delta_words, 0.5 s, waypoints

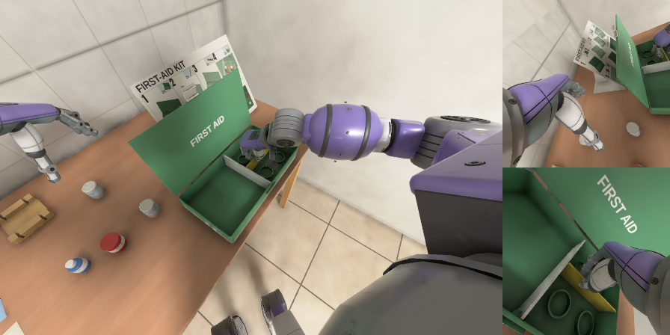R 12 485 384, 14 97 18, -87 4 49, 4, tips 16 37 125, 24 57 125, 7 55 125, -10 43 55. L -357 284 238, 0 100 0, -7 0 -100, 96, tips 15 12 123, 21 -106 124, 4 -106 125, -13 -107 122. Base. Head -25 55. Camera 546, 0 82 57, 100 0 0

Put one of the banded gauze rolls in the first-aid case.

R left 52 up 51 near 60 tipnear 1 ccw 5 tipright 2 open 40t500478499i500523500m500523500r500498507 L left 23 up 1 near 9 cw 11 B500500500 E501500
